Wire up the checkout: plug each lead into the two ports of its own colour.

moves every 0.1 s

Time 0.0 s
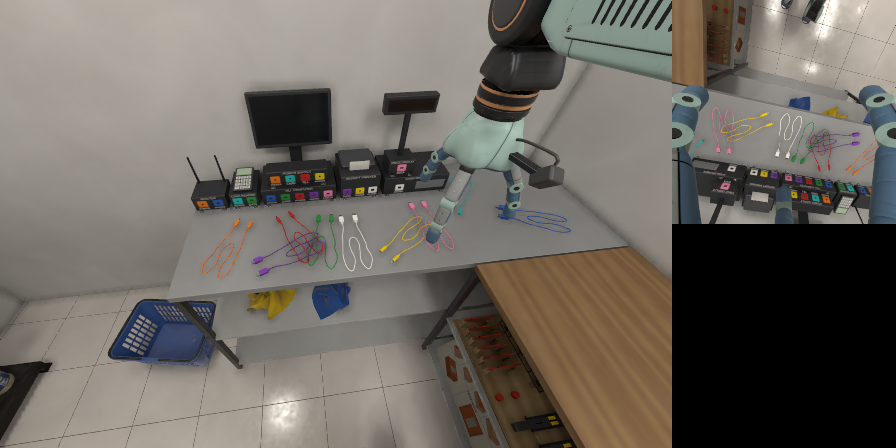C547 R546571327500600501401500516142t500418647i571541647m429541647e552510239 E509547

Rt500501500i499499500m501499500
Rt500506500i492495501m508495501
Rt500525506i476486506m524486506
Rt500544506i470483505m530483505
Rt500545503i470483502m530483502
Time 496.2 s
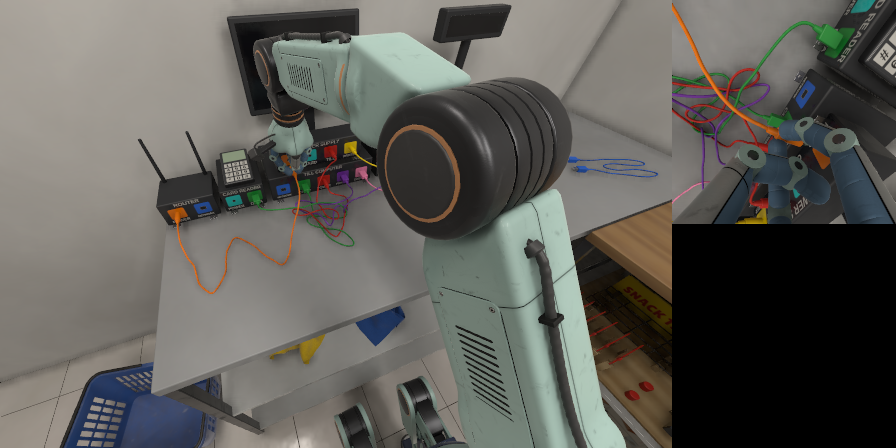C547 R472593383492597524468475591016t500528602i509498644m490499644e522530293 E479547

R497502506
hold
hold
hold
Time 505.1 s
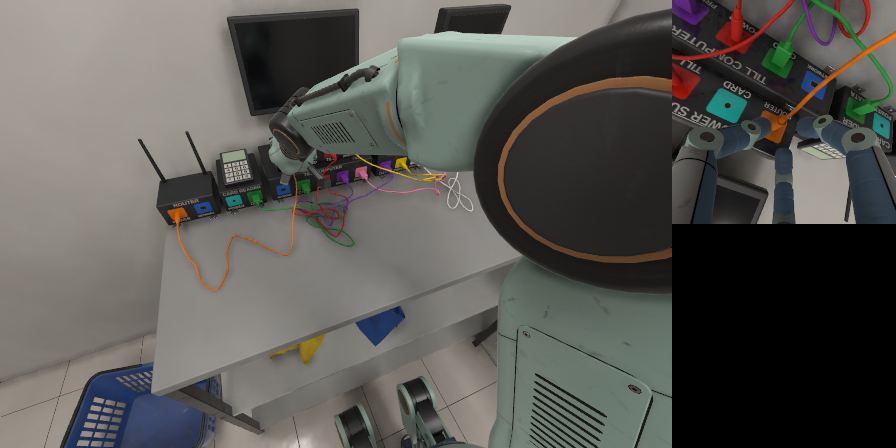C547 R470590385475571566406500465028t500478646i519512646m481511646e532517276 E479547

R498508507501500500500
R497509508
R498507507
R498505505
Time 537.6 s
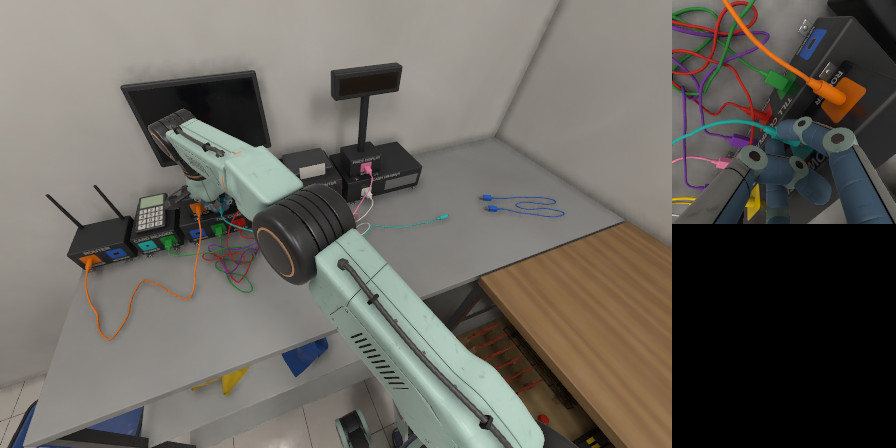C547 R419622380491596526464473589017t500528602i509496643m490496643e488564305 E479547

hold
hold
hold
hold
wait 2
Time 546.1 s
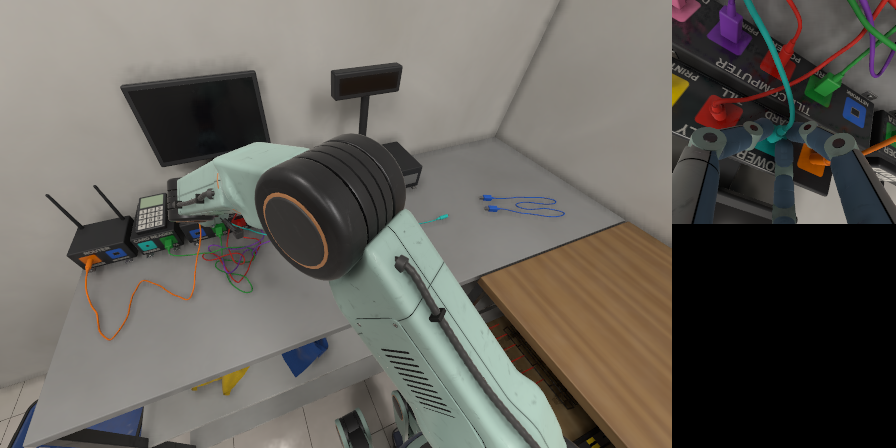C547 R418623379475571566406500465011t500480647i508505647m490506647e497541292 E479547

Rm504497500
Rm504497500
Rt500501500i498499499m501499499
Rt500512495i484491491m513492491
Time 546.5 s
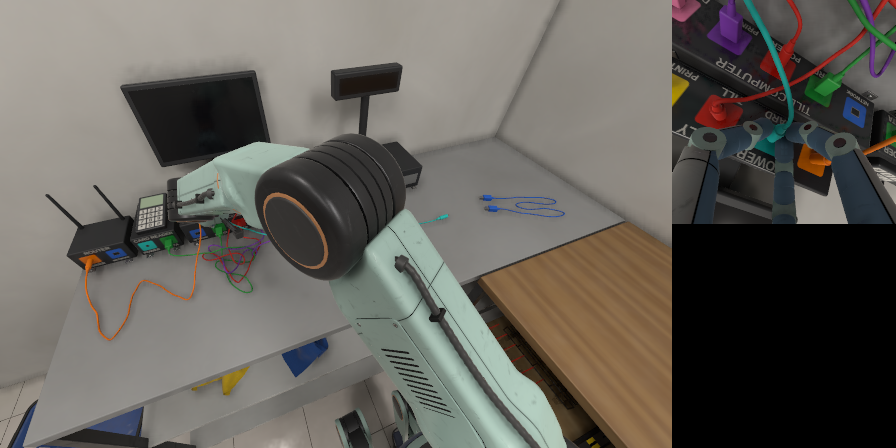C547 R418623379475571566406500465010t500479647i508505647m493504647e497541292 E479547

R500501500t500523488i473484478m525485478
Rt500529482i467481469m532481468
Rt500527483m531481469
Ri469481470m531481470
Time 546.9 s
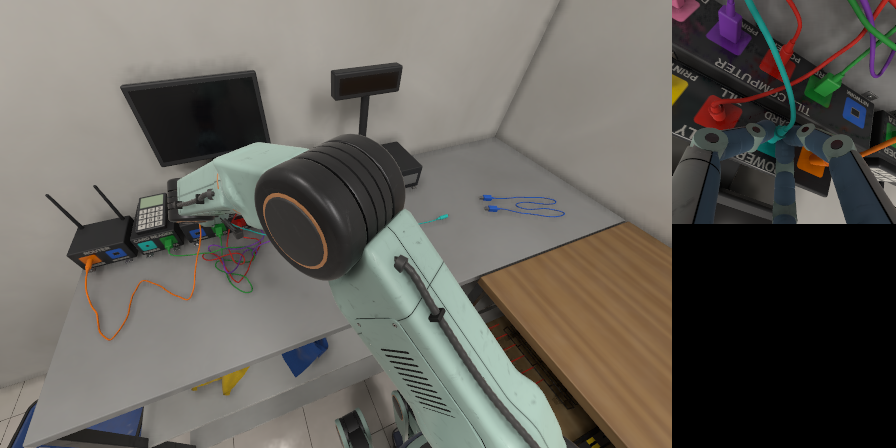C547 R418623379475571566406500465004t500483645i505504645m495504645e497541292 E479547

hold
hold
Rt500526485
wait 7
R500499501
R499499503
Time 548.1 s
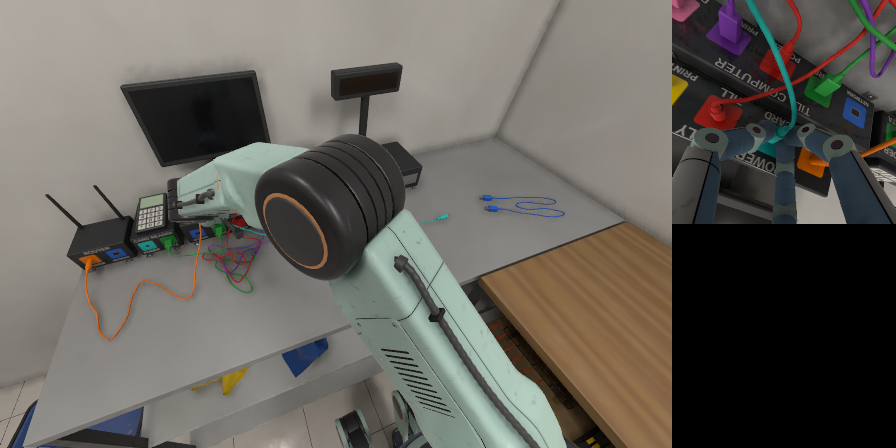C547 R418623379475571566406500465004t500483645i505504645m495504645e497541293 E479547

R499498505
R498499506
R497499506
R496499506
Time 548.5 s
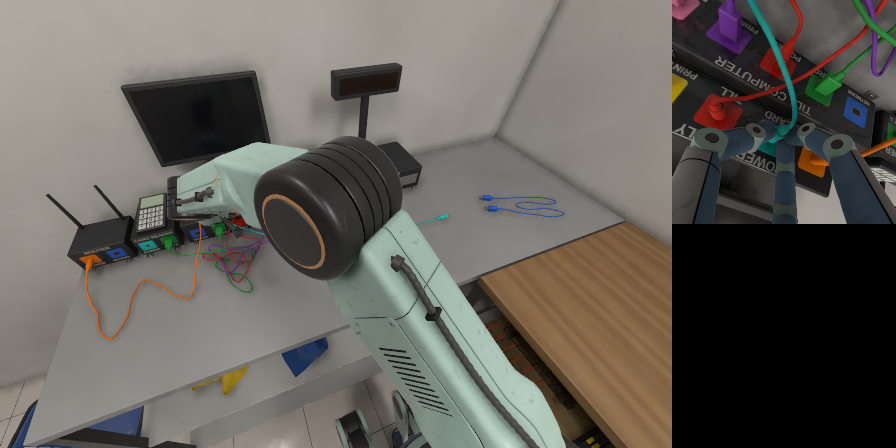C547 R418623380476571566406500465004t500483645i506504645m496504645e497542293 E479547

hold
R498498507
R499498508
R500499508
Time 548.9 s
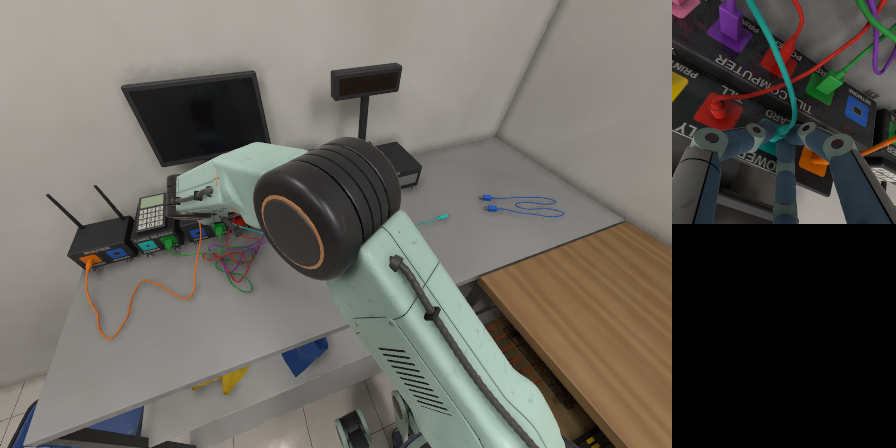C547 R418622380476571566406500466003t500483645i506504646m497504645e497542294 E479547

R499500507
R498501507
R497501507
R496500507t500526484
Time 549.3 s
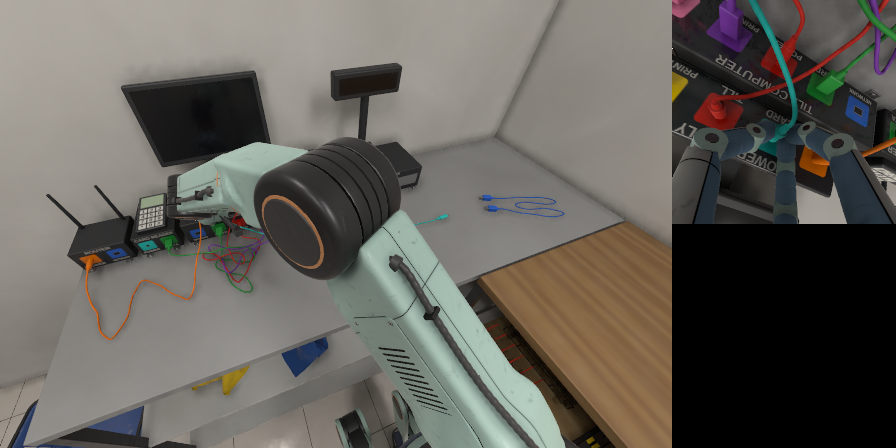C547 R417622381476571566406500466003t500483645i507504646m497504645e496542294 E479547

R496499507
R497498508
R499498508
R500500508
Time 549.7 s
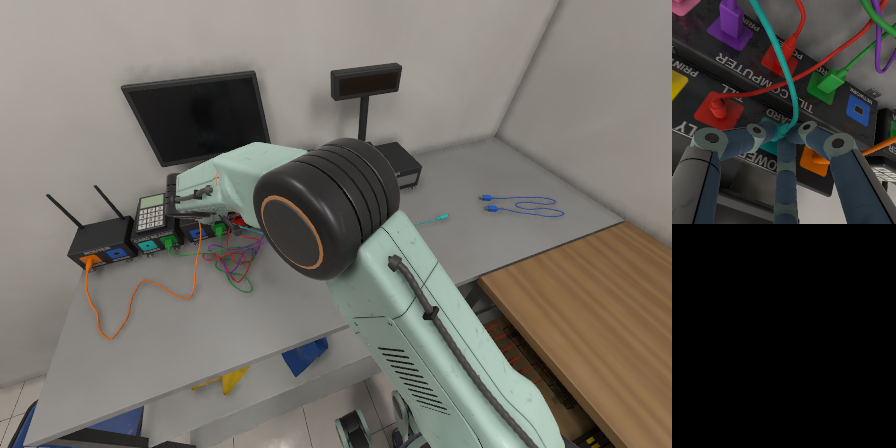C547 R417622381476571566406500466003t500484645i507504646m498504644e496542294 E479547

R499501508
R498500507t500525485
hold
hold
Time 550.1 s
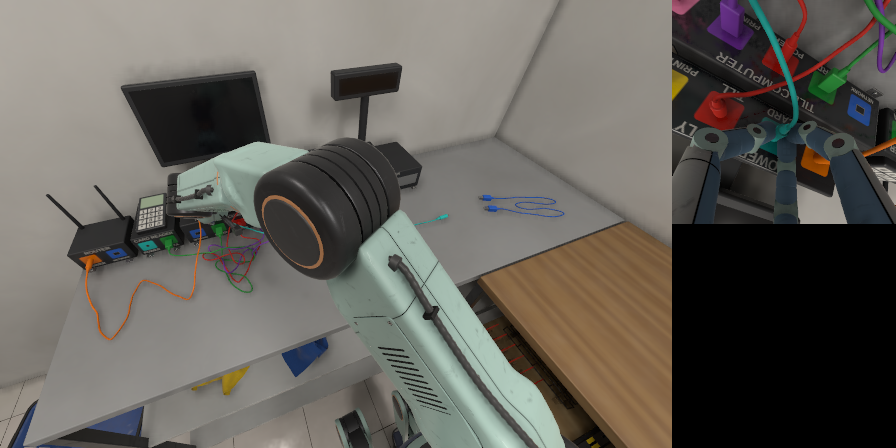C547 R417622381476571566406500466003t500484644i507504646m498504644e496542294 E479547

R498500506
hold
hold
R497501505t500527483i464479465m530479467
R496500505t500528482i463479463m531479466
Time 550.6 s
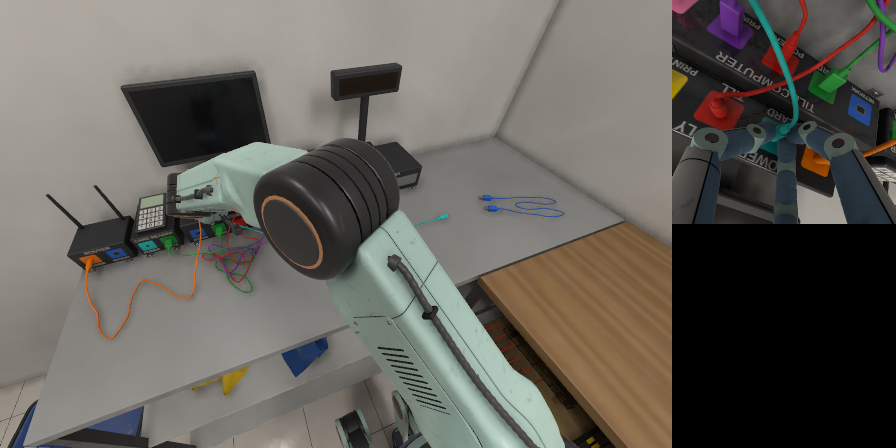C547 R417622381476571566406500466003t500484644i507504646m498504644e496542294 E479547

R497499506
R499499506
R500500507
R500501507
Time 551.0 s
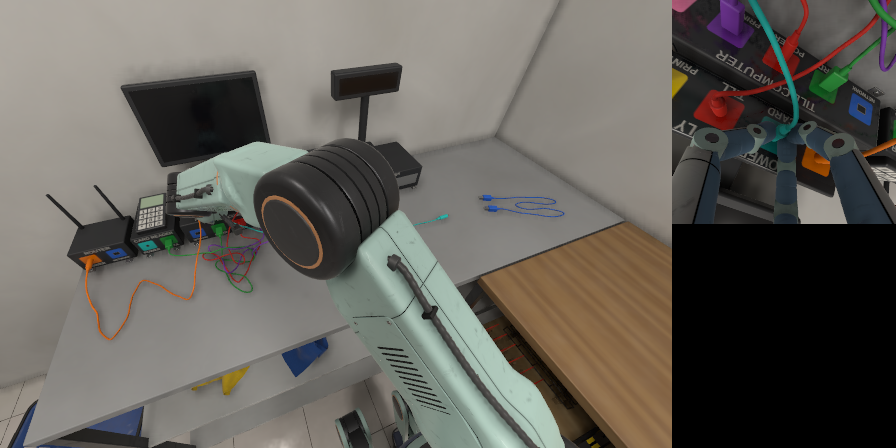C547 R417622382476571566406500466003t500484644i507504646m498504644e496542294 E479547

R499502506
R498503506
R496502506
R496501506
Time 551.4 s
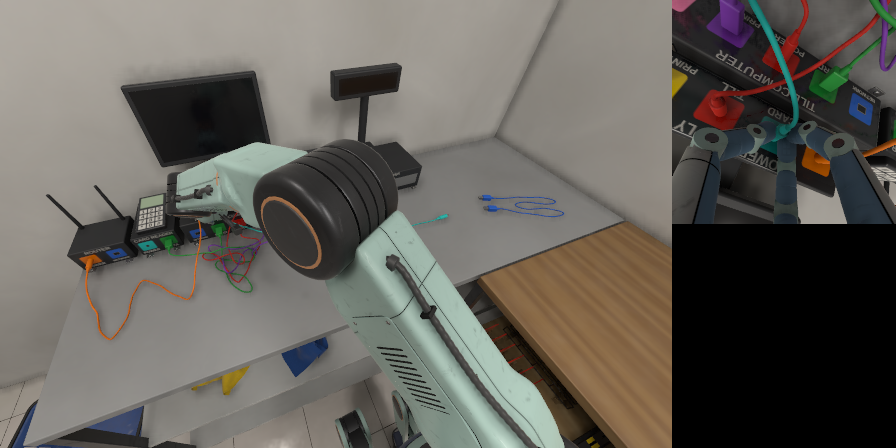C547 R417622382476571566406500466003t500484644i507504646m498504644e496543294 E479547

R497501506
R498501506
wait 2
R499501504t500535474i457475448m537476451
R500501502t500537471i456475444m538475447
R500501501i456475443m538475446
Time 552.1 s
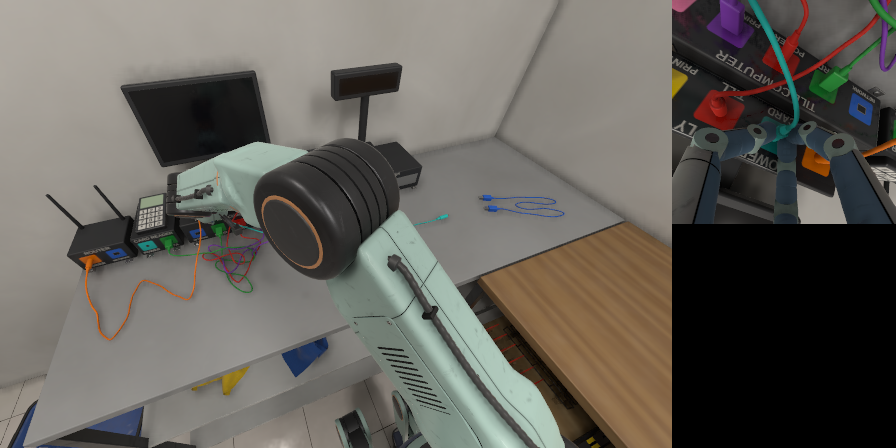C547 R417622381476571566406500466003t500485644i507504646m498505645e496542294 E479547

R501501499
hold
hold
Rt500529481i463478461m533478462
Rt500511495i484491490m514491490
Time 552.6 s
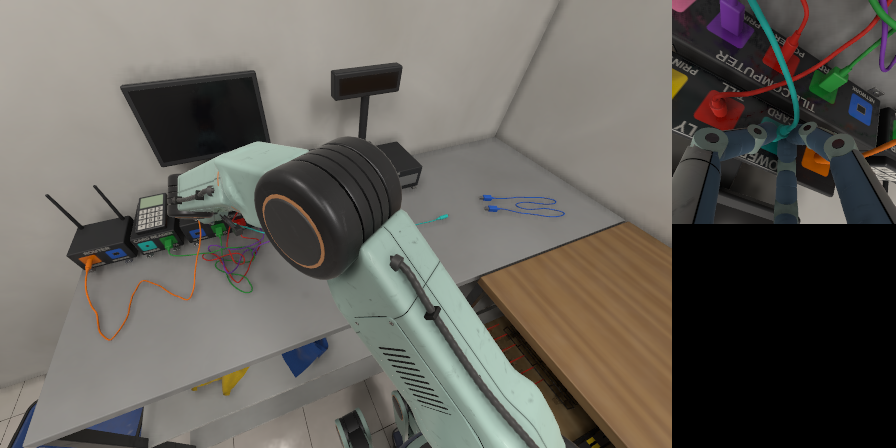C547 R417622381475571566406500465003t500485644i507505646m498505645e497542293 E479547

Rt500499500i501500500m499500500
Rt500497500i502501500m498502500
Rt500496499i503501499m497502499
hold
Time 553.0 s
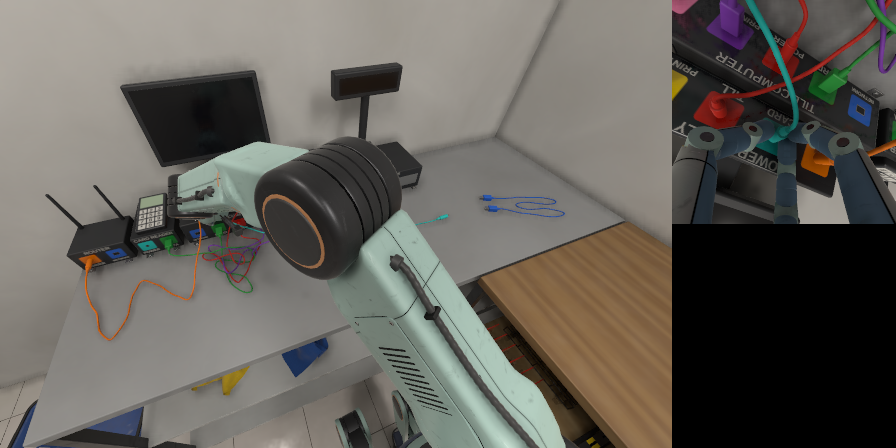C547 R418622381475571566406500465010t500481644i509507646m495507645e497542293 E479547

Rt500499500
Rt500502500
Rt500505500
Rt500506499
R500499499
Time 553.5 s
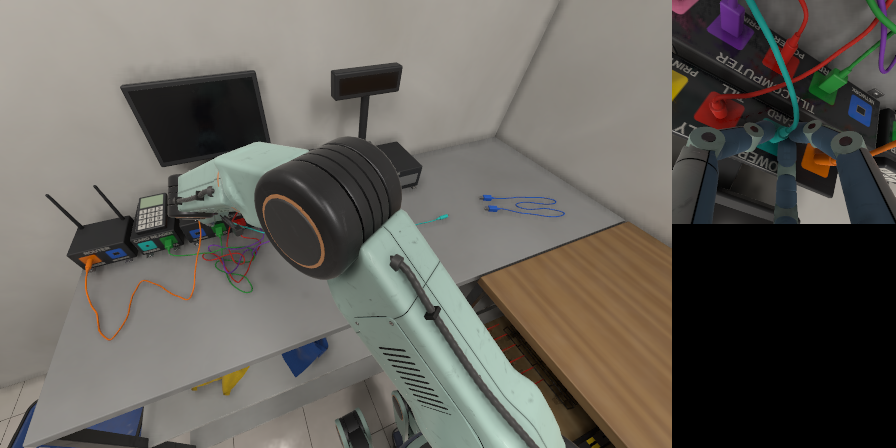C547 R418622381476571566406500465010t500482644i511507646m494507644e497542293 E479547

R501496494500501500500t500505499
R504491488499502500500t500505499
R512485479498507500500t500505499i500499500
R521482471496513500500t500501500i502501500m498501500
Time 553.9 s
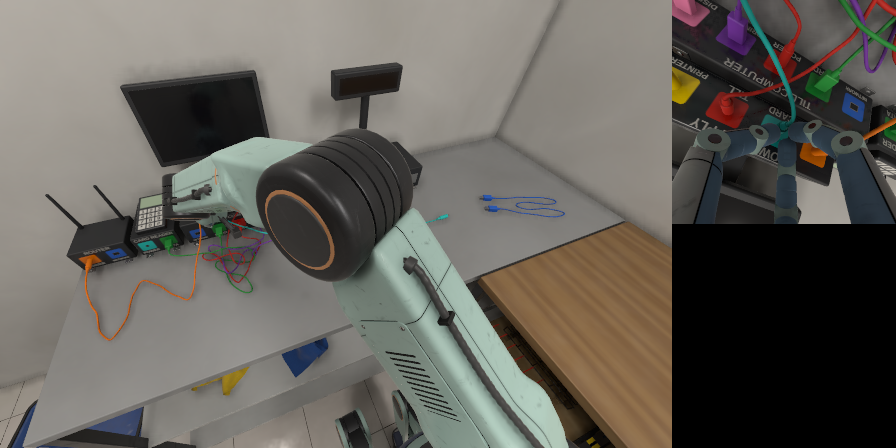C547 R420619376479571567405499470007t500488643i511507646m494507645e499538290 E479547

R532488466494520500500t500496502i506503500m491503501
R541496464493525500500t500494503i506503501m491503502
R548500468493527501500t500494503m492502502
R552502476492527501500
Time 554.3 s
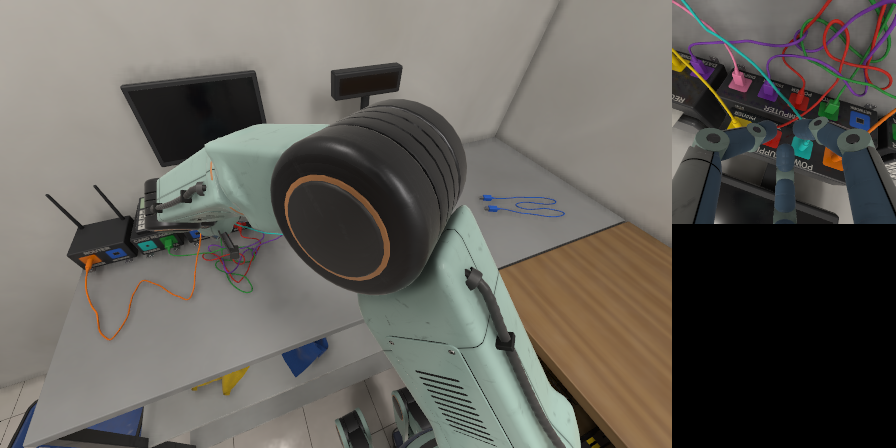C547 R437616361499577564400496503019t500483646i516510646m485510646e505529283 E479547

R556503487492528502500t500497500
R557503498493528503500t500498500m498500500
R559503506493528504500m499500500
R559503512494528505500
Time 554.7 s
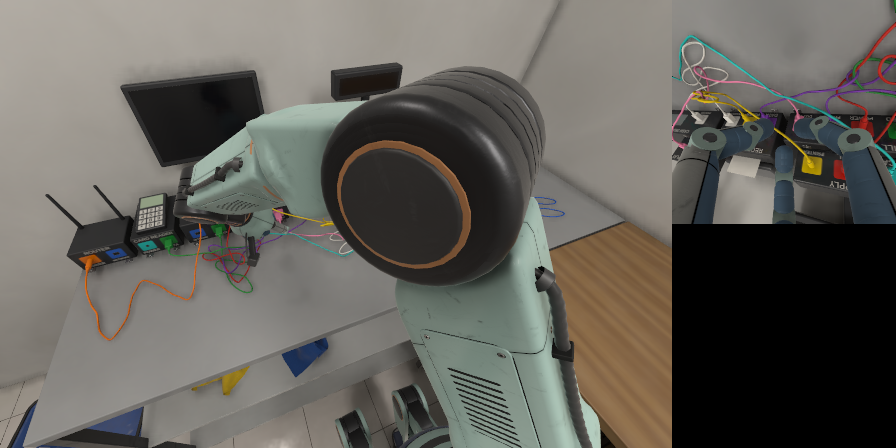C547 R462617359518584551410493542023t500480646i517510647m483510646e514524282 E479547

R558503516494528505500
R556503518495528505500
R556502519496528506500
R557502519497528507500
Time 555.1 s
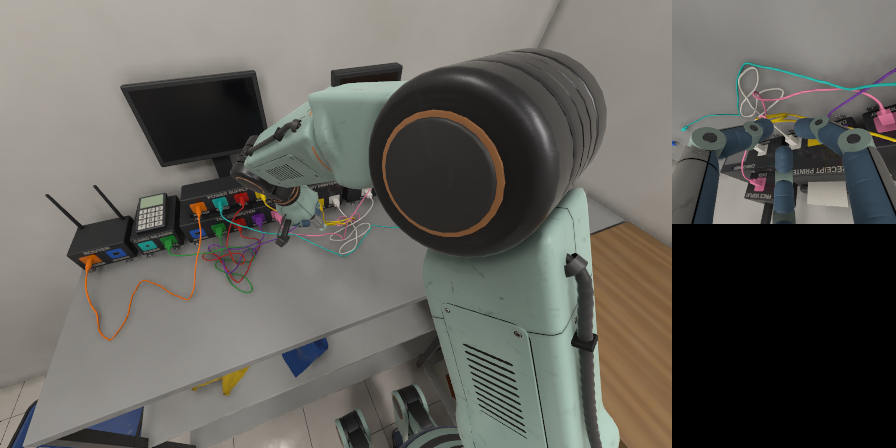C547 R487619366528589535435490576023t500480646i517510647m483510646e521523286 E479547

R556502520498527507500
R556502520499527507500
R556503519499527507500
R556503519500527507500
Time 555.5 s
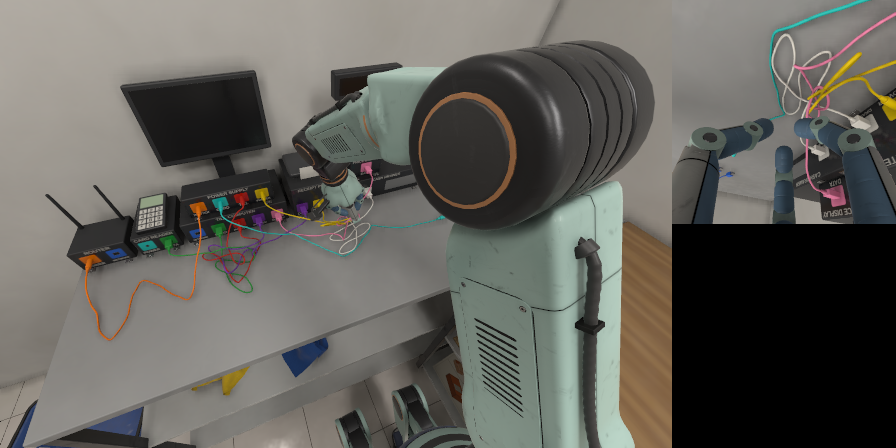C547 R512620373528594521472487595023t500480646i517510647m483510646e528523290 E479547

R557503519501527507500
R556502519502527507500
R557502518503527506500
R556503518504526506500
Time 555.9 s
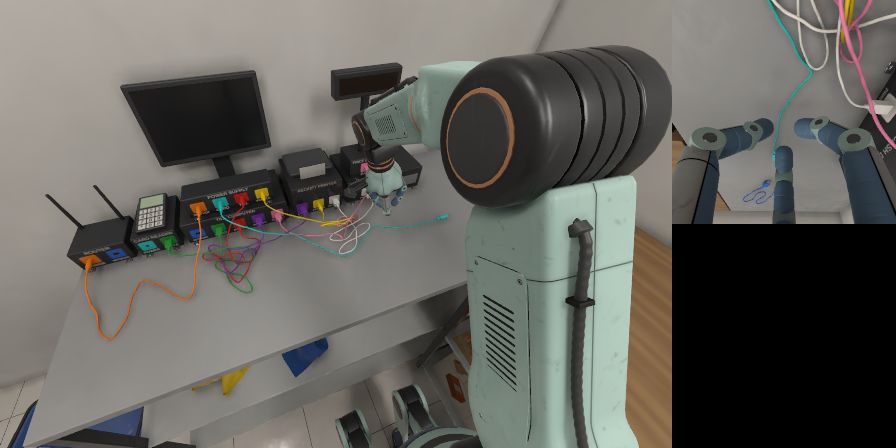C547 R536621381525596512514484598023t500480646i517510647m483510646e536525296 E479547

R556504518504526506500
R557505518505527505500
R557507517506527505500
R556510515506527504500
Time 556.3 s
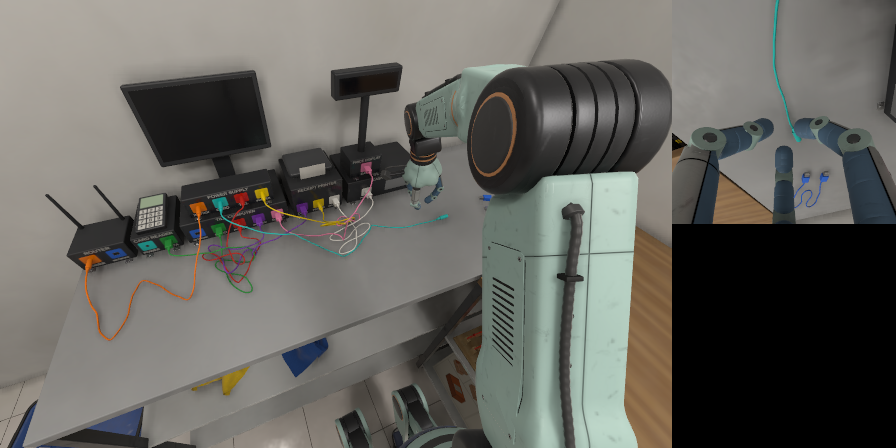C547 R561623389520597510552481583023t500480646i517510647m483510646e545529303 E479547

R554516512506526503500
R549521509506524503500
R537524505506518502500
R524524503504512501500
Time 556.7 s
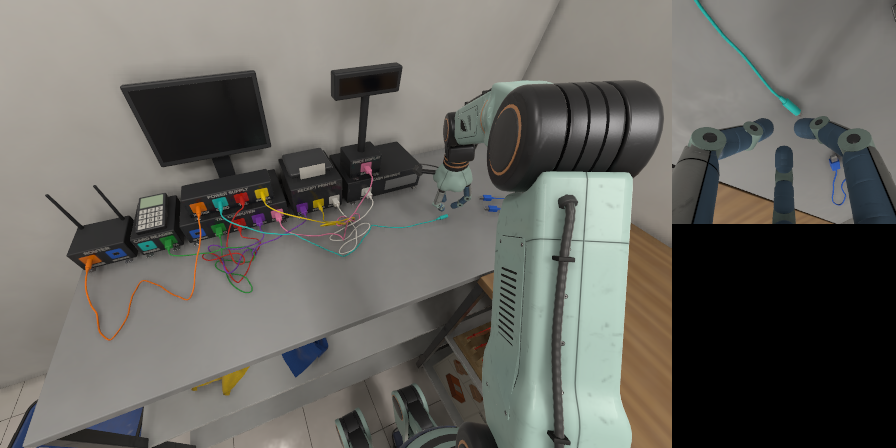C547 R581632393518598511578479558023t500480646i517510647m483510646e553535309 E479547

R511518501502506500500
R504512501501503499500
hold
hold
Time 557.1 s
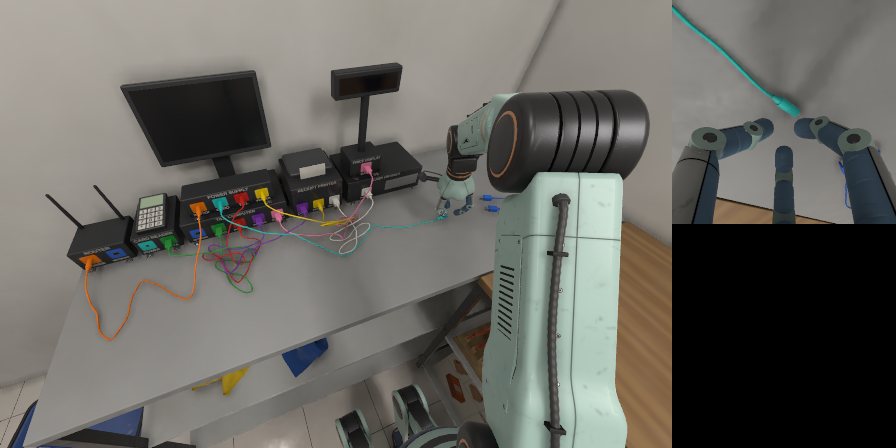C547 R585638393519597512582477553023t500480646i517510647m483510646e555537311 E479547

R499500500
hold
hold
hold
Rt500521495i505502500m496502500
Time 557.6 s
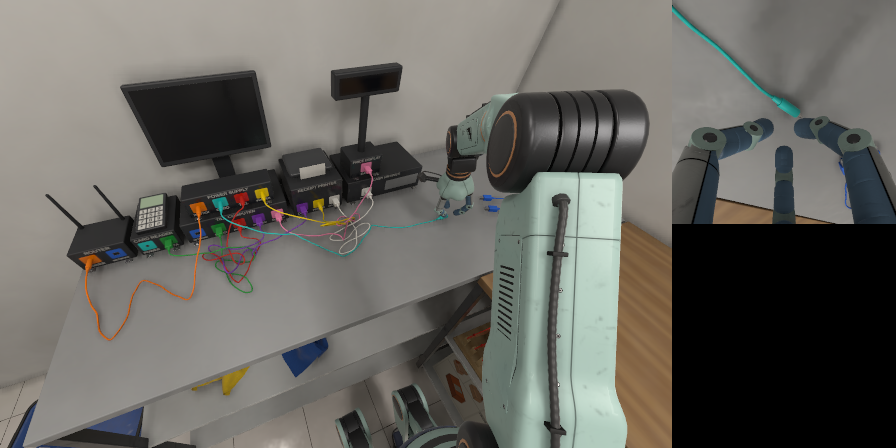C547 R585638393520597512582477553023t500481646i517510647m483510646e555537311 E479547

Rt500534481
Rt500537469i504502500m496502500
Rt500531465
Rt500517476
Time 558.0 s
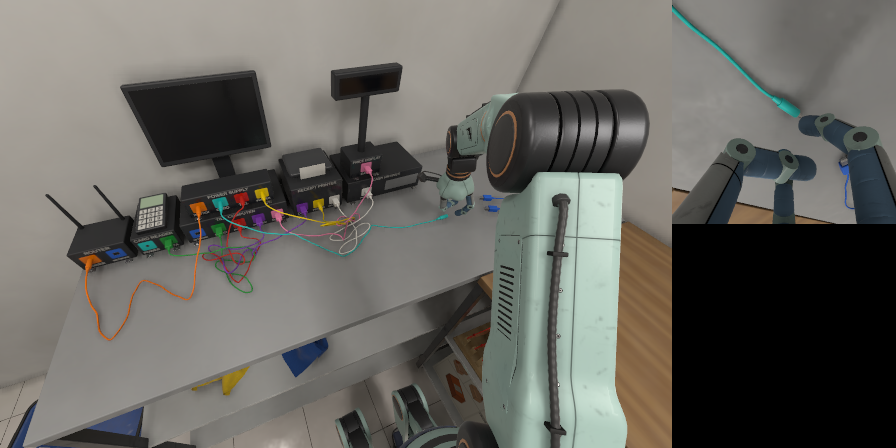C547 R585638393519597512582477553033t500524613i521512647m479512646e555537311 E479547

Rt500508487
Rt500501493
hold
Rt500500497
Rt500500498
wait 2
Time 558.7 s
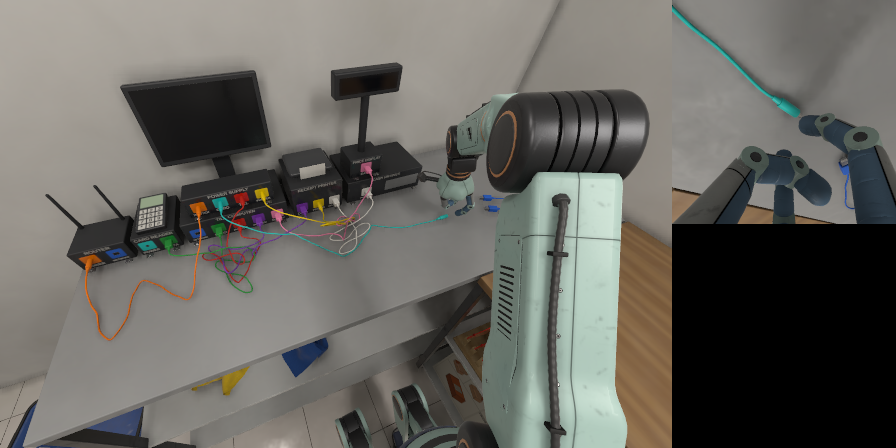C547 R585638393519597512582477553036t500528601i522512647m479512646e555537311 E479547

R500501500500501500500
R498503501500502500500
R497504502500503500500t500500501
R497504502500504500500
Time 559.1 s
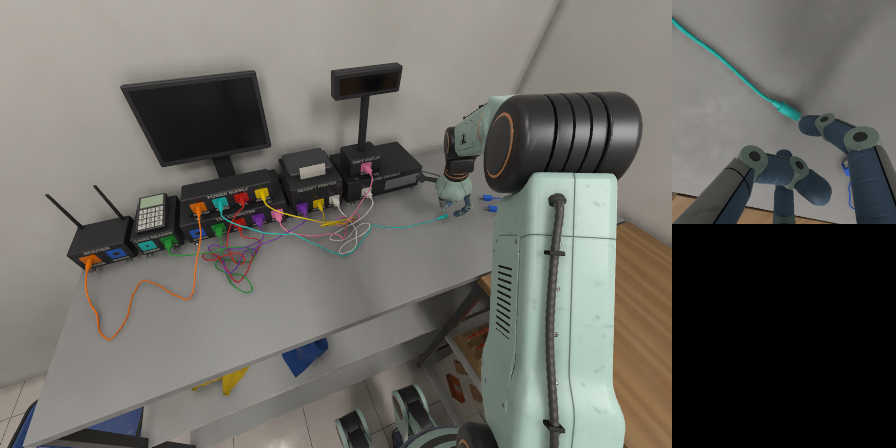C547 R584639394520597511583477550036t500528602i522512647m479512646e554538312 E479547

R497504502500504500500
R497505502501504501500
R497505502501504501500
R498504502500504500500
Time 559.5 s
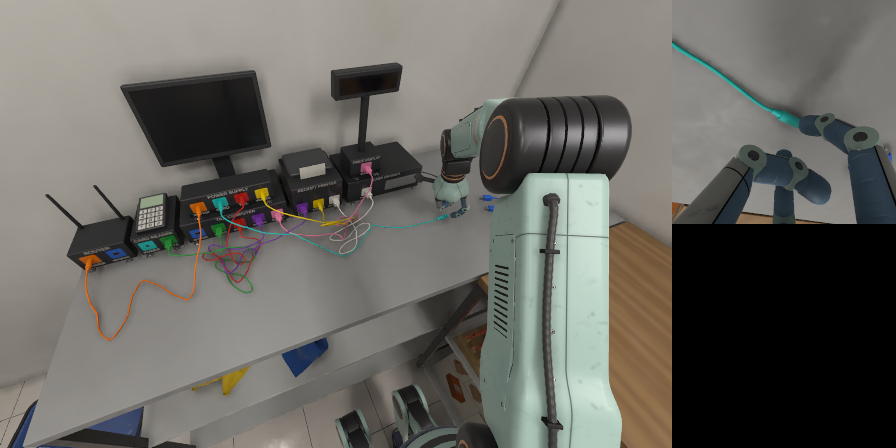C547 R582641395520597511587478545036t500528602i522512647m479512646e554539313 E479547

R497504502500504500500
R497505502500504500500
R497504502500504500500
R497504502500504500500
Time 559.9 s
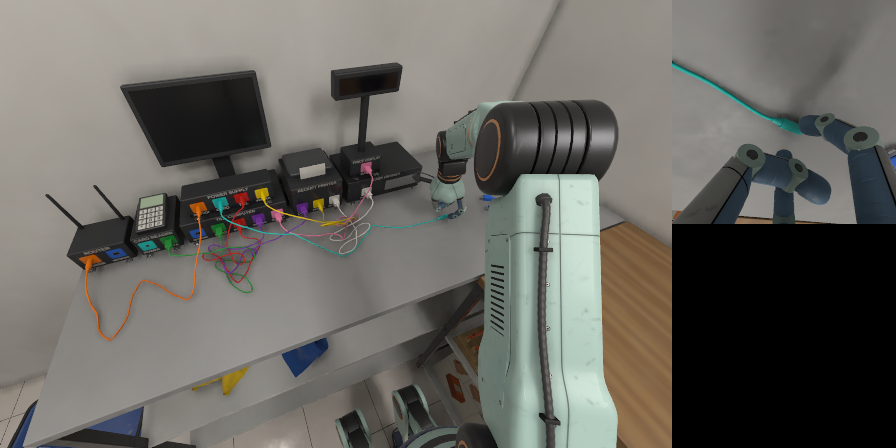C547 R581643396520597509589478539036t500528602i522512647m479512646e554541314 E479547

R498505501500503500500
R499506501
R500505500
R500505500
